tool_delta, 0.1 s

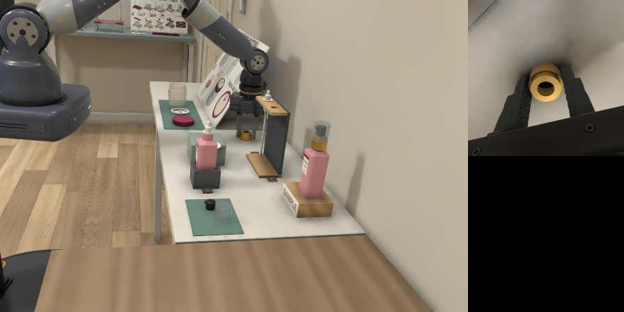R 77 446 1237, 0 100 0, 99 0 -16, 35. Base. Camera 464, 3 39 92, 100 -9 0

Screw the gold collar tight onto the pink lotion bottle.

R500500500500500500465 B500500500
